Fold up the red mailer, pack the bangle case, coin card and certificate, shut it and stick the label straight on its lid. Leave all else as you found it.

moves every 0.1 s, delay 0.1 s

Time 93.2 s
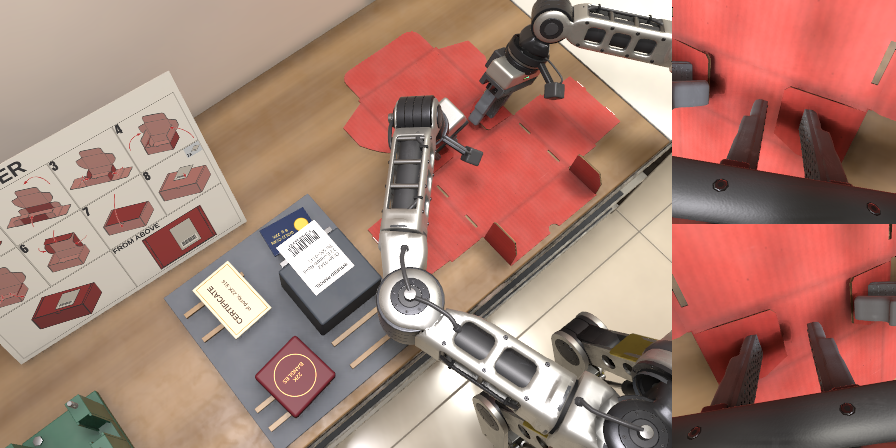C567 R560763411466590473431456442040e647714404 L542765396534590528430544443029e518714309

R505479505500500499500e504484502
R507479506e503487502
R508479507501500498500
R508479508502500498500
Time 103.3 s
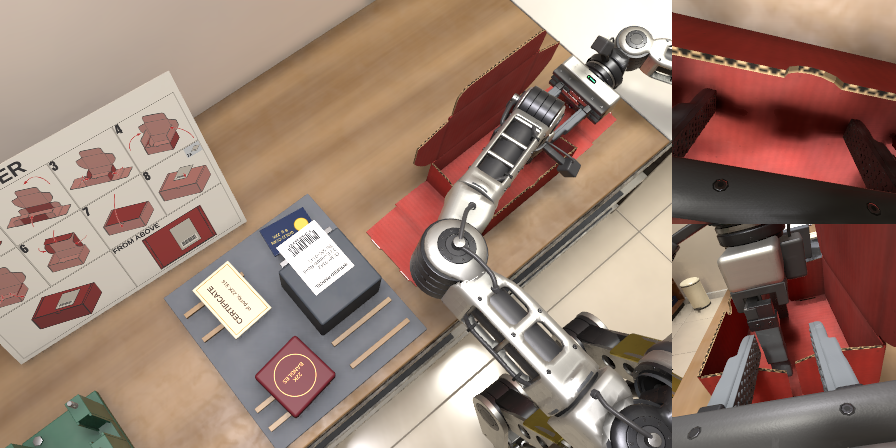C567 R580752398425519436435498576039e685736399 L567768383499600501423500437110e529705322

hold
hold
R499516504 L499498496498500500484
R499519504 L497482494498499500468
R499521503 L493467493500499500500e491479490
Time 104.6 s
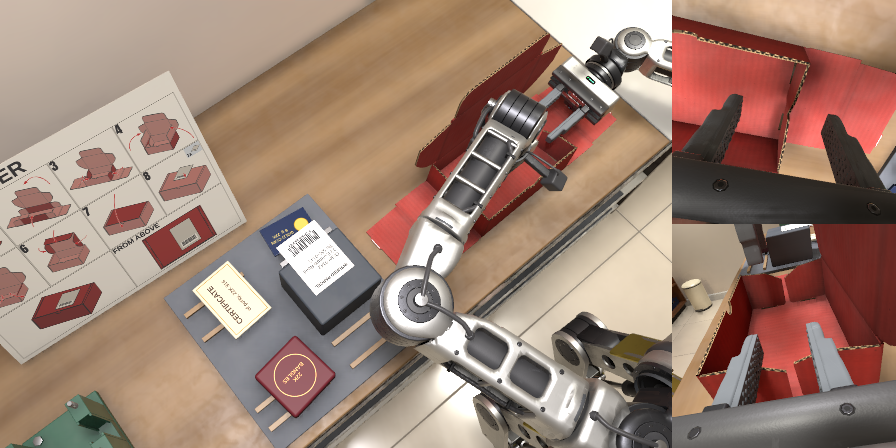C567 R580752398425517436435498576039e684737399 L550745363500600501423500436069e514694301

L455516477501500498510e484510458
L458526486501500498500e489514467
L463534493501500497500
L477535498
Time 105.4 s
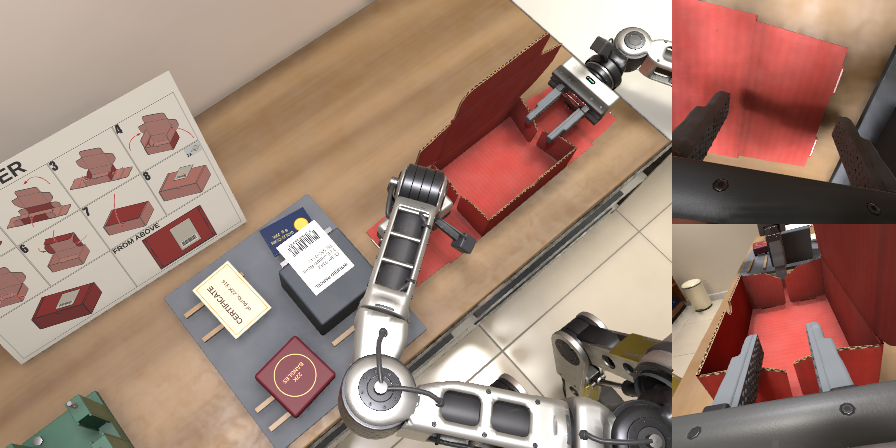C567 R580752398425518436435498576039e684737399 L525765350504600503423505436089e506704279

L499509502
hold
hold
hold
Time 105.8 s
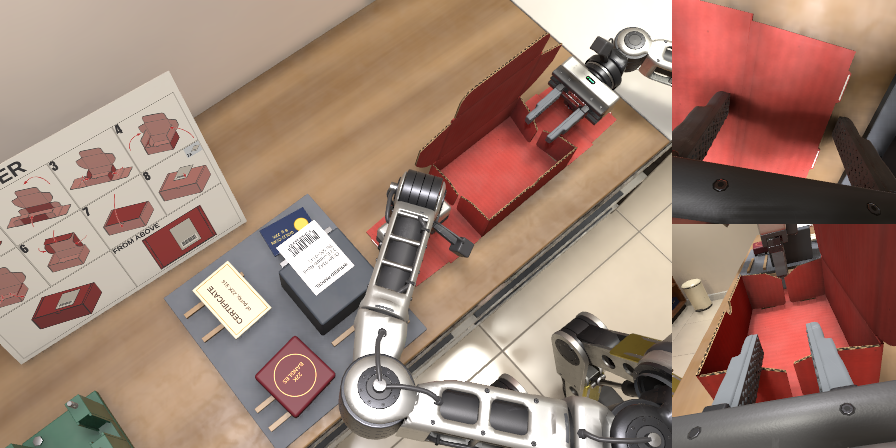C567 R580752398425518436435498576039e684737399 L525768350503600503423504436089e506706279

hold
L501502503
L503502505
L504501506
L505501507
hold
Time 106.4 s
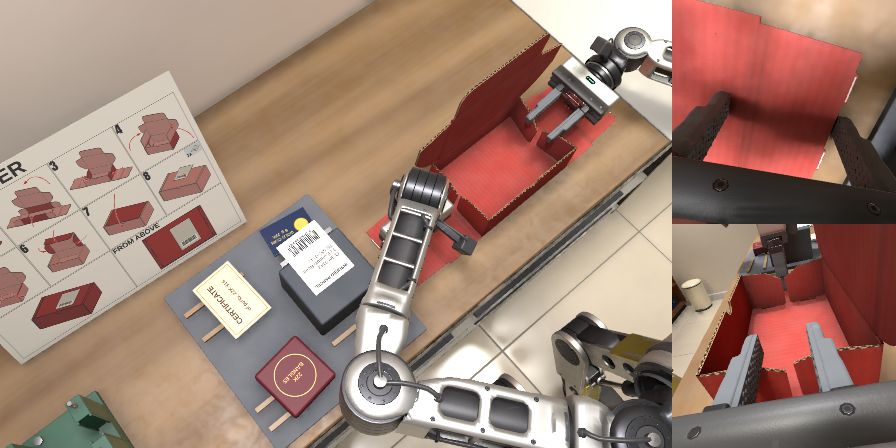C567 R580752398425518436435498576038e684737399 L526768351503600503423505436089e506706281

L502501504501500499500
R499522503 L502500504
L502498504
L502496504501500498500
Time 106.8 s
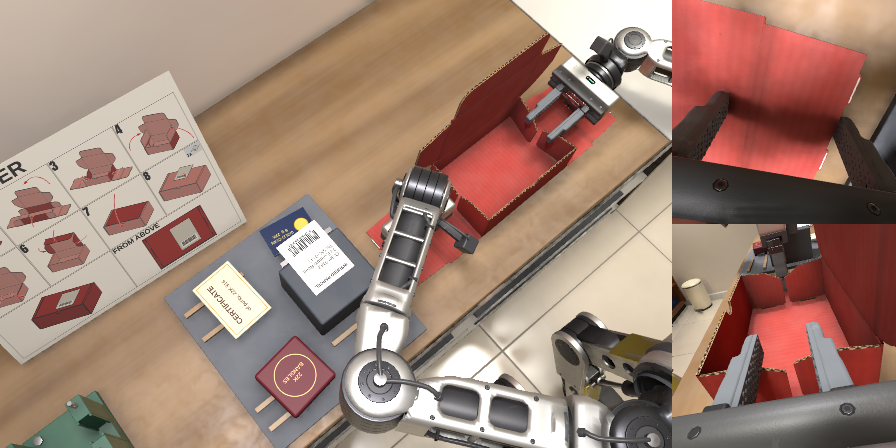C567 R580752398425518436435498576038e684737399 L527768351503600503424504436090e506706281

L502494504
L503493505502500497500
L503491505503500495500
L504487506505500493500
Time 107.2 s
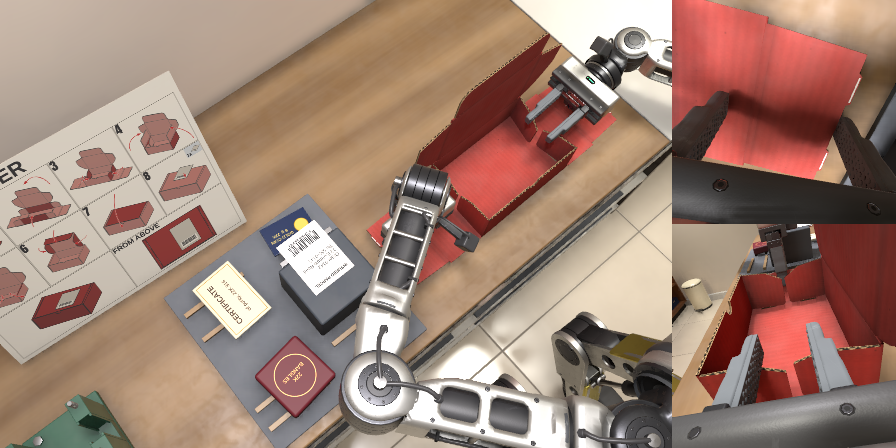C567 R580752398425518436435498576038e684737399 L527766352504600504424506435090e506705280

L505485507506501492500
L507483508507501491500e498497488
L508482509508500490500e499496489
L510482510509500489500
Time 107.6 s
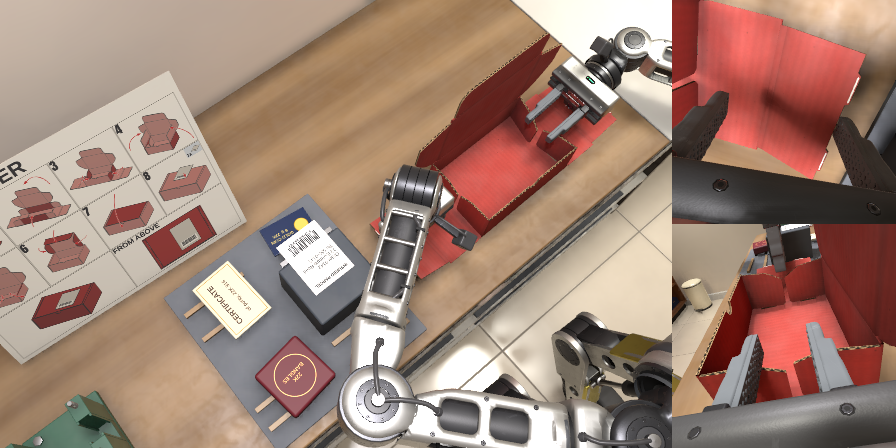C567 R580752398425518436434498576038e684736399 L528759352514598512425519437090e505704276

L511484512509501488500
L512489512509501488500
L511497512508500490500
L508503509505500493500
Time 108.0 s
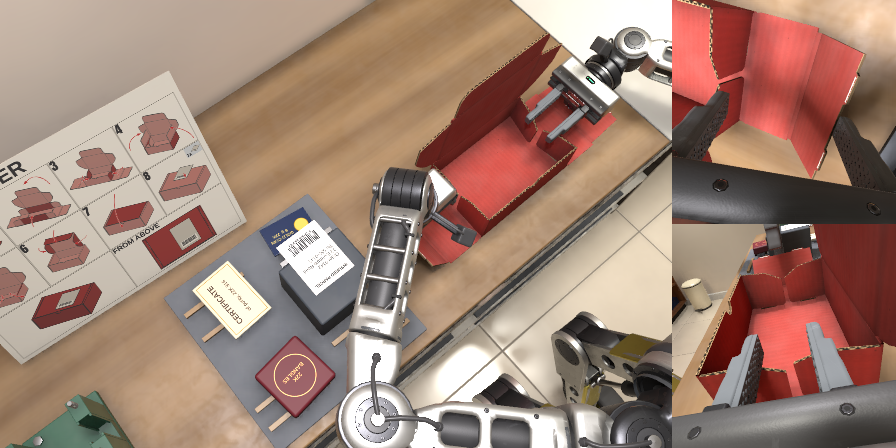C567 R580752398425518436435498576038e684737399 L531750355528593524429537440090e505704272

hold
hold
hold
L495506498498500500500
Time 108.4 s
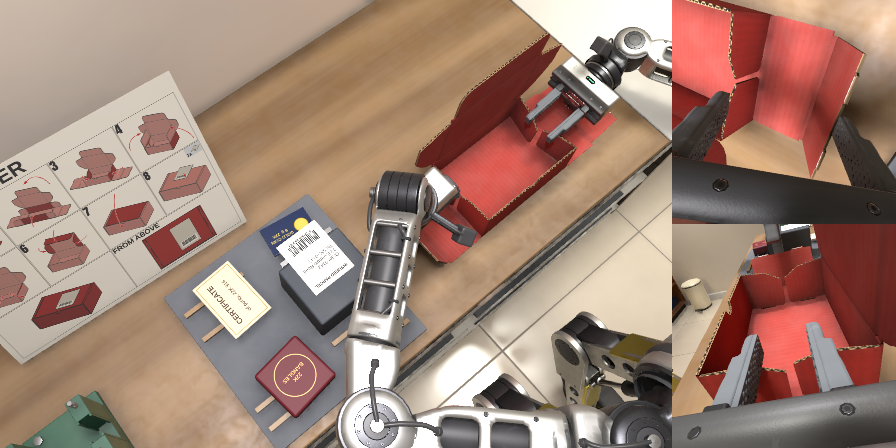C567 R580752398425518436435498576038e684737399 L533749357531591528431542441089e505704271

L486505491496500503500
L481512488496500504500
L482522488496500504500
L487529492496500504500
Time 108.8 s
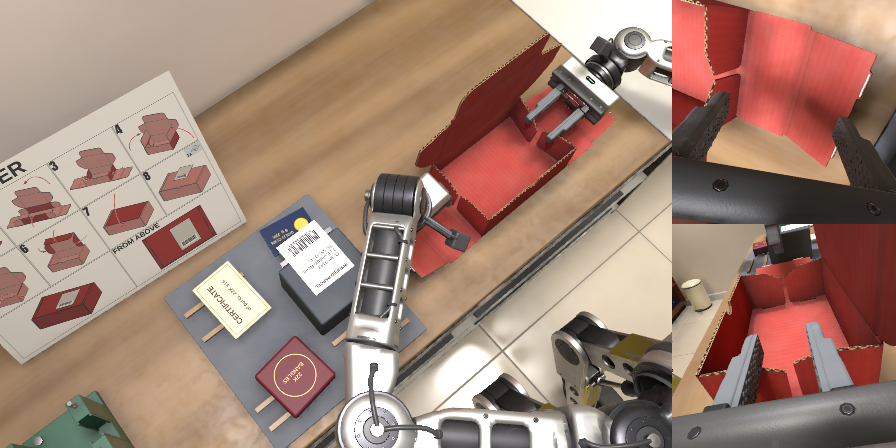C567 R580752398425517436435498576038e684737399 L528751353527593523429536440089e505704269

L493528497497500504500
L499520502499500501500
L503510506501500498500e500501501
L504503507503500496500e500499499
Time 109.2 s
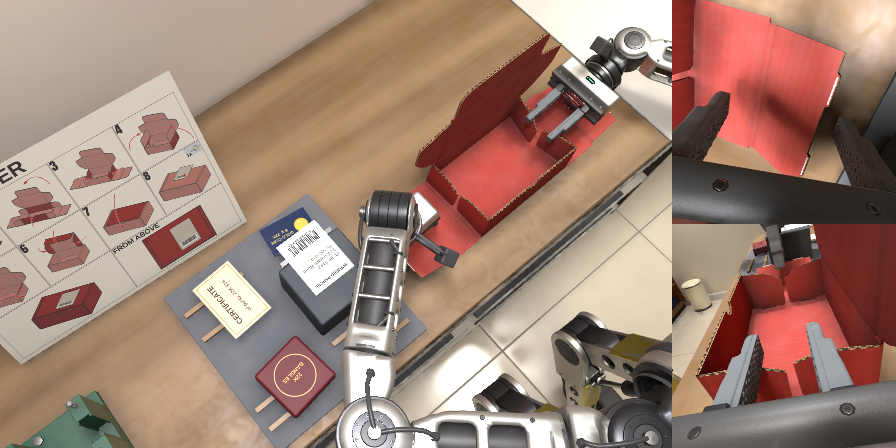C567 R580752398425518436435498576038e684737399 L526762350523595520427531439089e505707268

L505498508505500494500
L505492507505500493500
L505486507505500493500
L506485508504500494500
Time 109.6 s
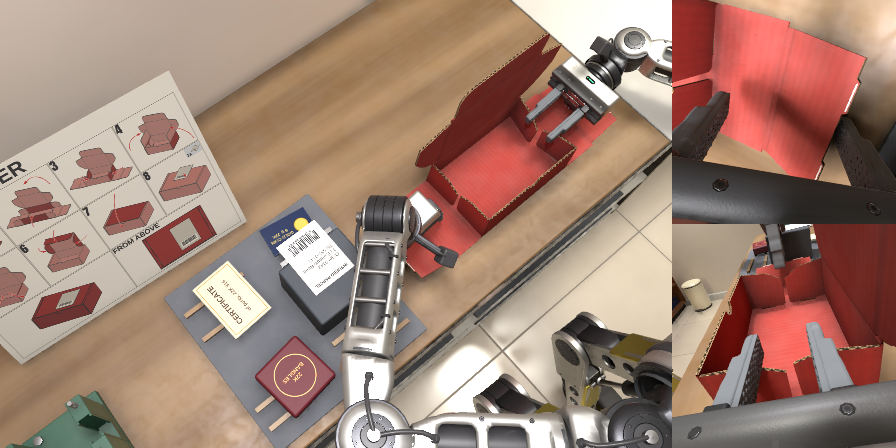C567 R580752398425518436435498576038e684737399 L528760352530592526430540441089e505708267

L508486510504500495500
L511488512503500496500
L513489514
L512487517501500499500
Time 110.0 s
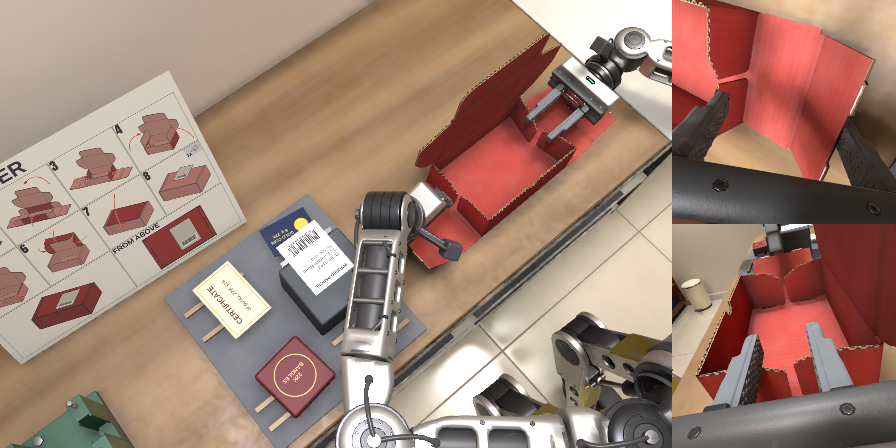C567 R580752398425518436435498576038e684737399 L531754355537587532433548444089e505707267

L511483520
L512478521502500500500
L515475522504501501500
L518477522504501501500e503487518
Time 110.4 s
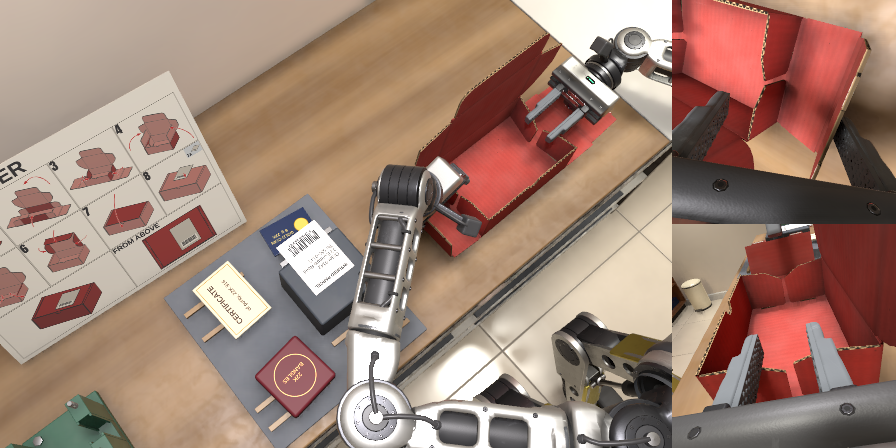C567 R580752398425518436435498576038e684737399 L537745363537587533433550444089e505705274

L522481523504500501504
L524486524505500500500
L525492524506500500504
L524497523506500499500
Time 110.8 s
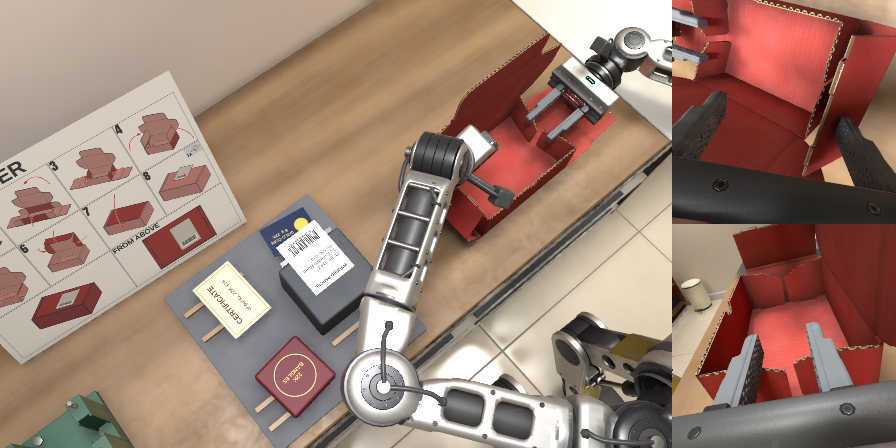C567 R580752398425518436435498576038e684737399 L547736372536585539432552448093e507700283

L522502521505501498503
L517508517505501498500
L511513513504500498500
L507516509503500498500
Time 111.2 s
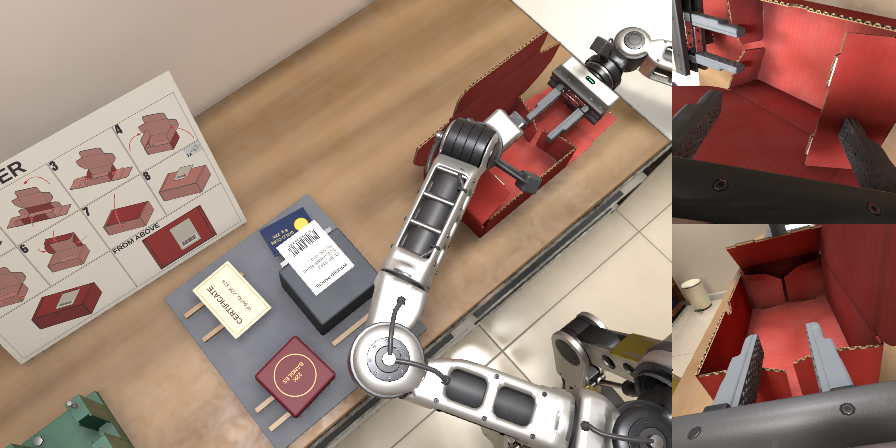C567 R580752398425518436435498576038e684737399 L557736380537581546432557454101e508701290

L503516506502501499500
L499512503502501499500
L495506500502500498500
Re500503499 L487496494502500498500e495498484
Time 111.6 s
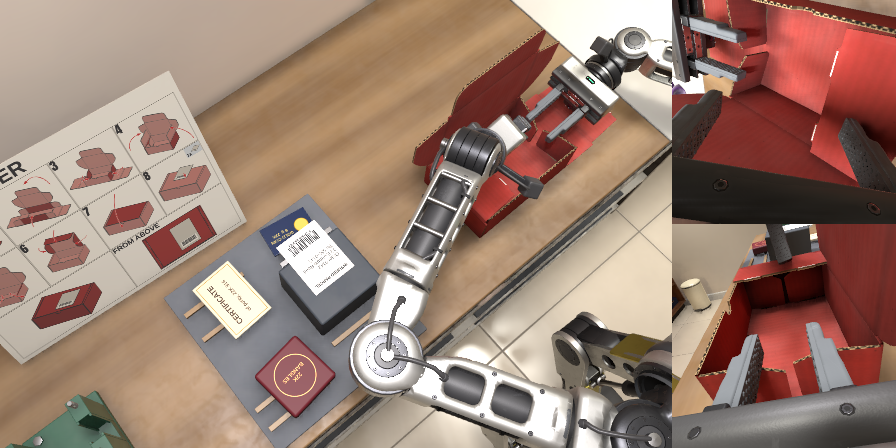C567 R580752398425518436435497576038e684737399 L559740382538578549433560457100e508704290

L480487487503501499506
L473488481504501499500
L469495478504501499503
L469502478505501498500
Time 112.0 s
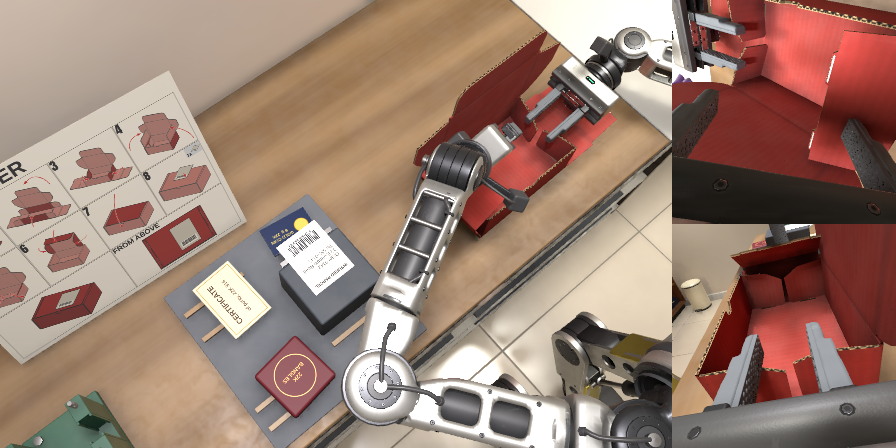C567 R580752398425517436435498576038e684737399 L552736375540575553434563460106e506704280

L471507479505501498500
L472515480505501498500
L475520483505501497500
L485515491
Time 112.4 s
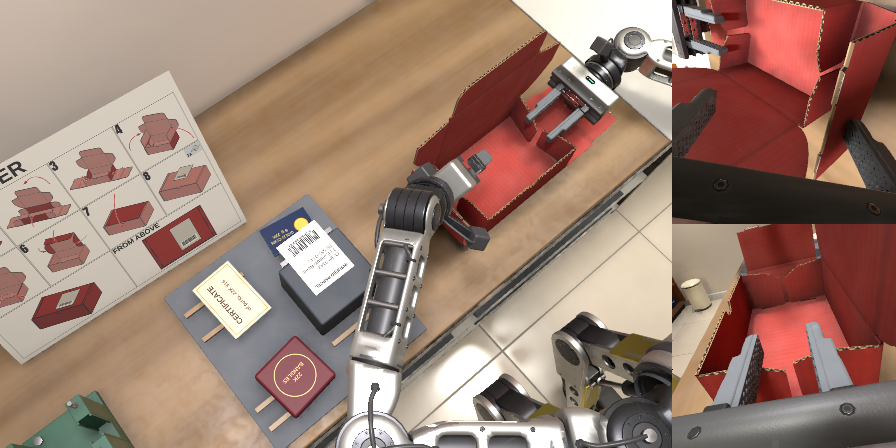C567 R580752398425517436435498576038e684737399 L538739364543569559435569467109e505710259

L494506499
hold
hold
hold
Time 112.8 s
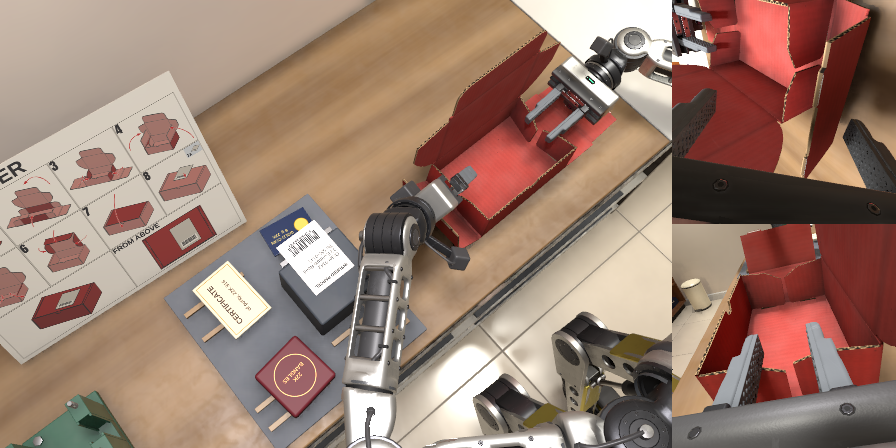C567 R580752398425518436435498576038e684737399 L536741362544567560436570469109e505711258

hold
L498503503
L498504504
L498503505
hold
L499502502
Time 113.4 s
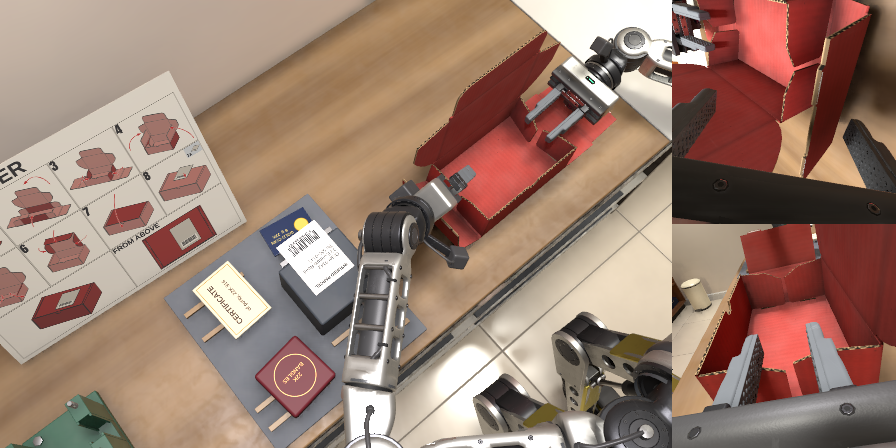C567 R580752398425518436435498576038e684737399 L536742363544567560436570468109e505711259

hold
L499503502
R500522503501501496500 L497510501503501499500
R500521502499501494503 L496520501506503497500
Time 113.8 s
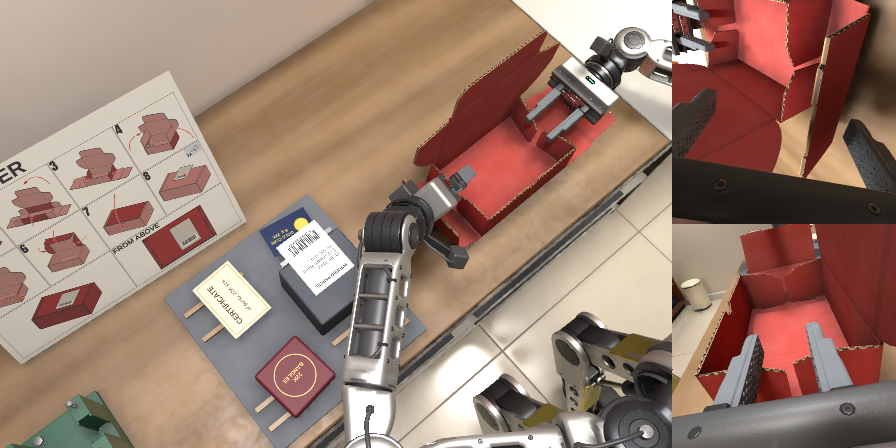C567 R580752398425518436435498576038e684737399 L536742362544567560436570468109e505711259

L502523505508503495500e502512495
L511520511509503494500e501511501
L514507513509503494500e501510504
L512491512509503495500
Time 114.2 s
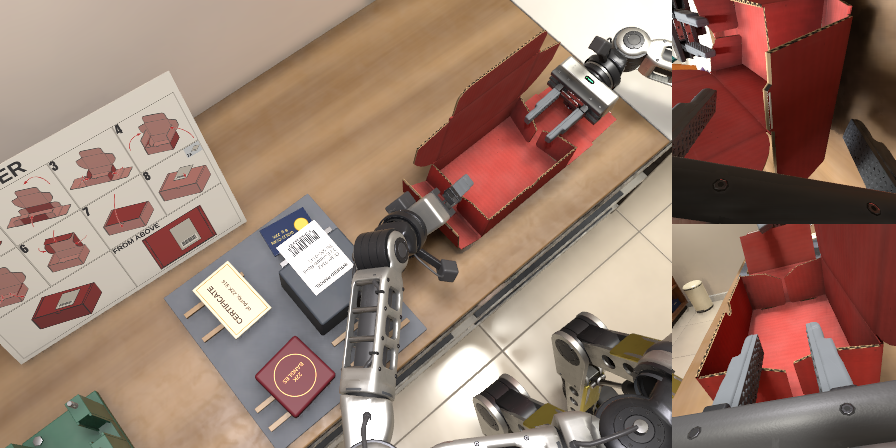C567 R580752398425517436435499576038e684737399 L538750364551557565439577480109e506716257

L512484511508503495500
L514485512507503495500
L514490513505503495500
L513494513504502495495
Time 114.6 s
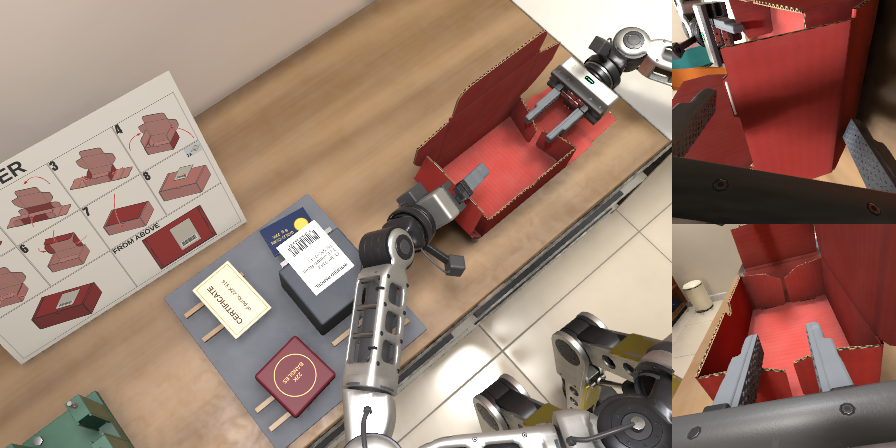C567 R580752398425517436435499576038e684736399 L544744368557544569444583493109e506719259

L504505510
L494516506500500501462
L492518504498498506500
L495513503495496509477
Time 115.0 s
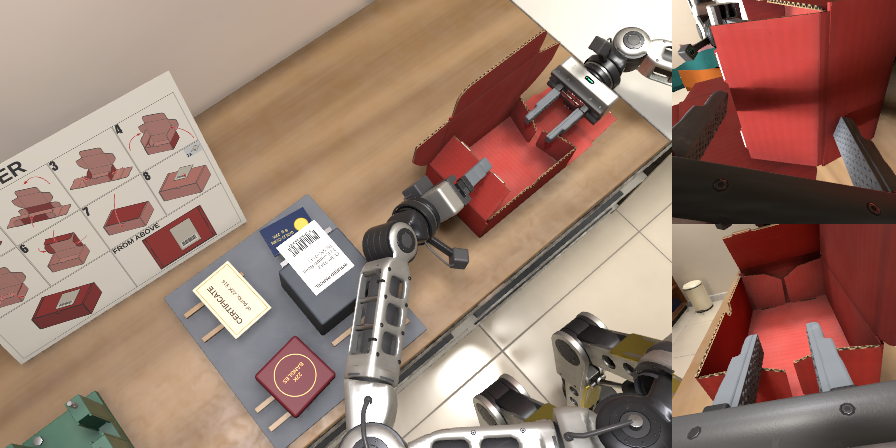C567 R580752398425517436435499576039e684737399 L545745372559540570446584497076e507722262

L498509504492493515500
L501507506490491521500
L501506507489489523500
L499506507490488523500
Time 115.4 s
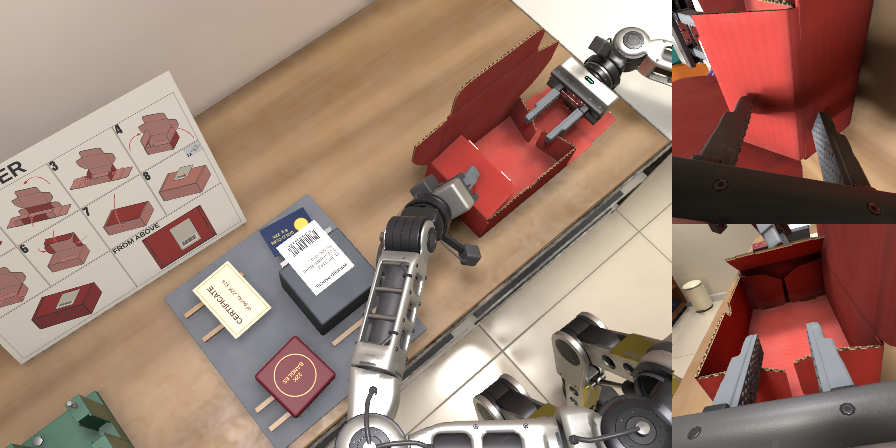C567 R580752398425517436435499576039e684737399 L545749373542559569430569483053e505714265

L499506507491488522500
L498506507491488520500e503485533
L498505505493491514500
L498503503497496506500
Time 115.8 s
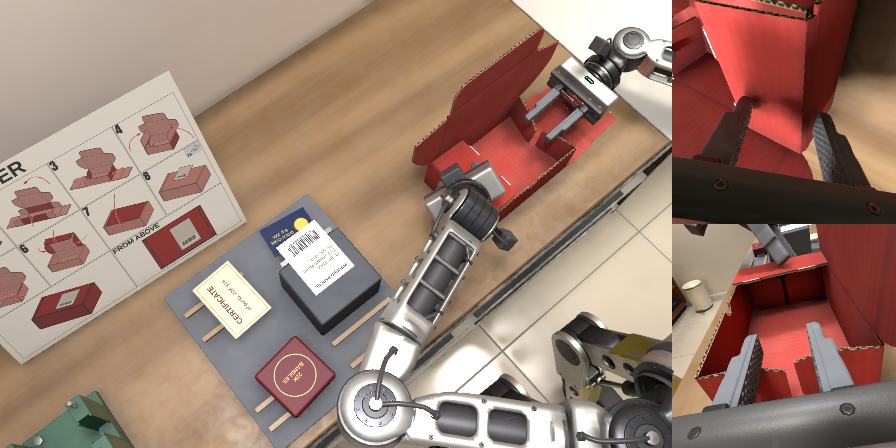C567 R580752398425517436435499576039e684737399 L545751375507576564417540461053e505706277

hold
hold
L496505507498497506500
L494507511497494512497
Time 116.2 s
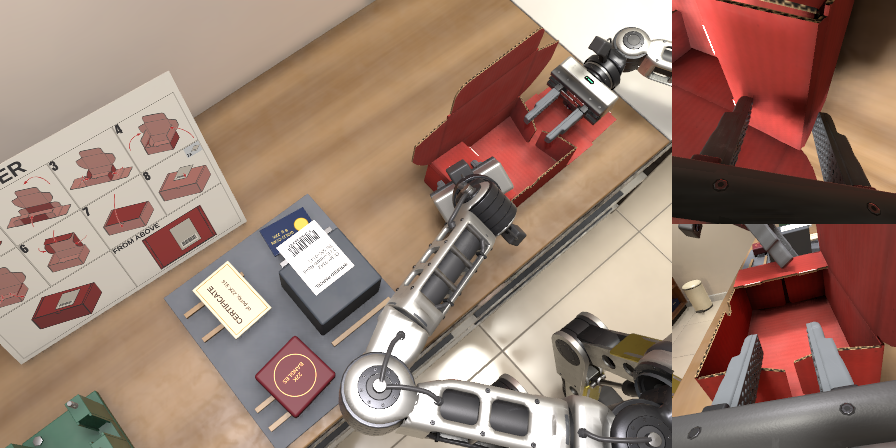C567 R580752398425517436435499576039e684736399 L545751375500578562416534457053e506704282

R502518502499501494500 L494508510498492513497
R502515502498501493504 L496510505498492513500
R502513502497501493500 L497512501497492511500
R502511502497501494503 L498513500496493510495
